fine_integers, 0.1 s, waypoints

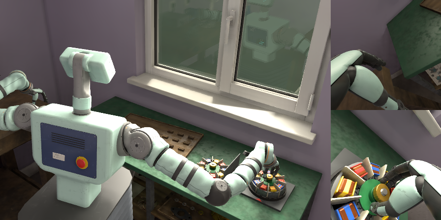R 373 -686 838, -1 -1 -100, 85 -52 -1, 37, tips 12 15 104, 20 64 105, 5 64 105. L 356 457 970, 0 0 -100, -100 0 0, 81, tips 13 10 103, 18 -89 104, 3 -90 105. Base. Camera -833 -640 1782, 82 29 -49, 34 -94 1
37276,-68577,83806,27419,15324,-210,3672,1248,1452,10425,1974,6400,10543,549,6369,10490,35600,45718,96995,22201,-22209,-42,8060,1273,1032,10332,1780,-8902,10426,346,-8951,10525,0,0,0

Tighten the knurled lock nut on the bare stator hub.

37304,-68694,83800,18296,25579,20,2739,1248,1952,10425,1974,5900,10543,569,5968,10489,35704,45751,96957,22211,-22208,-22,8060,1273,1032,10332,1781,-8902,10426,346,-8951,10525,-5,-1,-9
